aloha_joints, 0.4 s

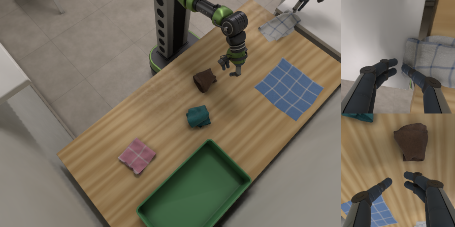R joints 6 -6 108 -7 -63 -169, 489 -276 908, 0 0 -100, -96 28 0, 25, tips 0 -21 145, 12 20 147, -12 20 146. L joints 22 13 74 30 -103 66, 507 355 837, 0 12 -99, -8 -99 -12, 8, tips 0 16 145, 12 -10 146, -12 -10 147. Torso joints 733. Base. Camera 640 -835 1750, -22 24 -94, 72 69 1
[0.392, 0.235, 1.299, 0.522, -1.791, 1.154, 0.07, 0.000, 0.016, 0.145, 0.012, -0.010, 0.146, -0.012, -0.010, 0.147, 0.106, -0.106, 1.887, -0.128, -1.092, -2.943, 0.20, 0.000, -0.021, 0.145, 0.012, 0.020, 0.147, -0.012, 0.020, 0.146, 0.733, 0.000, 0.000, 0.000]

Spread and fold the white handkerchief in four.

[0.365, 0.220, 1.371, 0.589, -1.841, 1.219, 0.11, 0.000, 0.016, 0.146, 0.012, -0.015, 0.146, -0.012, -0.015, 0.147, 0.106, -0.106, 1.886, -0.127, -1.092, -2.943, 0.20, 0.000, -0.021, 0.145, 0.012, 0.021, 0.147, -0.012, 0.021, 0.146, 0.732, 0.000, 0.000, 0.000]
